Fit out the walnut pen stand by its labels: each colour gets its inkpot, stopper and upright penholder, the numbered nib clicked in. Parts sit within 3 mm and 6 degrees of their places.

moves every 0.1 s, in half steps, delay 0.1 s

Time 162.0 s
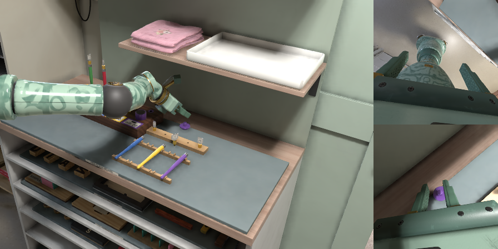C531 R508671546565567536548500412030e458611460 L331601515499600500599501490110e259556515

R500536498
R498532500
R499524498
R500512498
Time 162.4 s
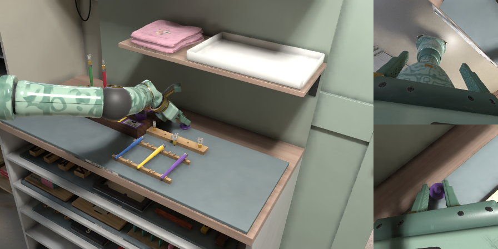C531 R508677546565567536548499412030e457614461 L331601515500600500599501490110e259556515

hold
hold
hold
R498500500500500500470
hold
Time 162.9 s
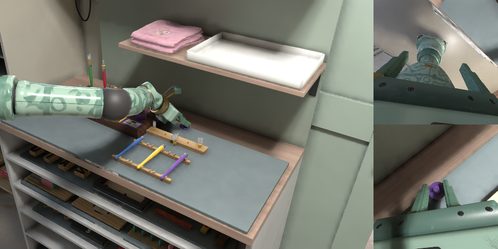C531 R508677546565567536548500412019e457614461 L331601515500600500599501490110e259556515

hold
hold
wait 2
R493476496502502499500
R482454491503504497500
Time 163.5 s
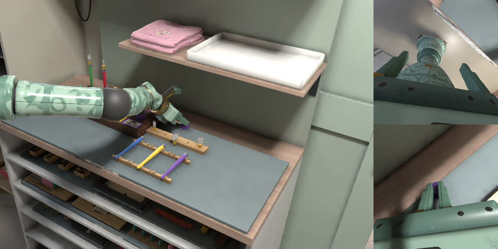C531 R507676546566566536548500412012e457614460 L331601515499600500599501490110e259556515

R463442482507506489500
R440442475508510484500
R423444468509514480500
R413448470509512480500
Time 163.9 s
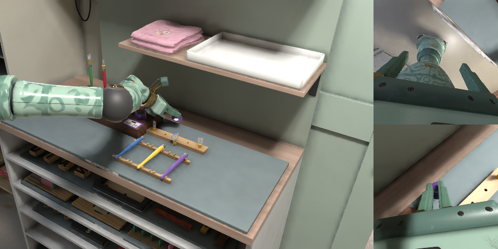C531 R493663540576556534541500409012e459610454 L331601515499600500599501490110e259556515

R403458490504504493500
R399472510496496507500
R405486524492492516500
R418494529489488520500
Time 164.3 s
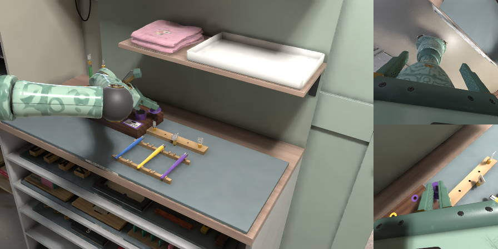C531 R473658542571561535544499410012e459611457 L331601515499600500599501490110e259556515

R442502525489490518500
R463504515493492511500
R482504508499496506500
hold
